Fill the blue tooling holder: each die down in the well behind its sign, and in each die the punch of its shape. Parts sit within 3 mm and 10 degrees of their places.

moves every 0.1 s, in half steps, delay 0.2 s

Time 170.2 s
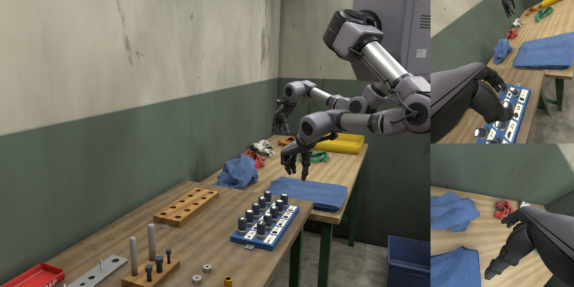C514 R579594698508599490463512592096t515488623i526605624m505606625r484606622l460602603e647555627 L570601556504600506539504408049t515485624i523421625m505421625r489459566l473462560e626535470

hold
hold
hold
hold
hold
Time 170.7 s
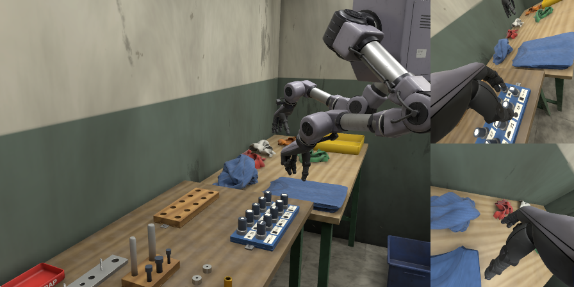C514 R579594698508599490463512592096t515488623i526605624m505606625r484606622l460602603e647555627 L570601556504600506539504408049t515485624i523421625m505421625r489459566l473462560e625535469

hold
hold
hold
hold
hold
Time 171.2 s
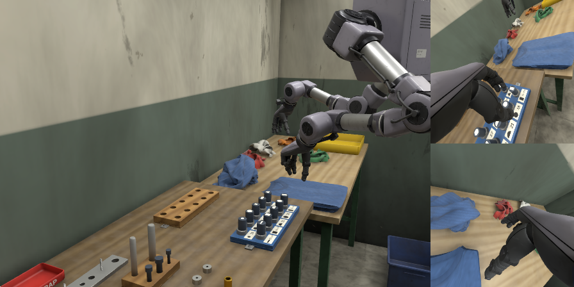C514 R579594698508599490463512592096t515488623i526605624m505606625r484606622l460602603e647555627 L570601556504600506539504408049t515485624i523421625m505421625r489459566l473462560e625535469

done
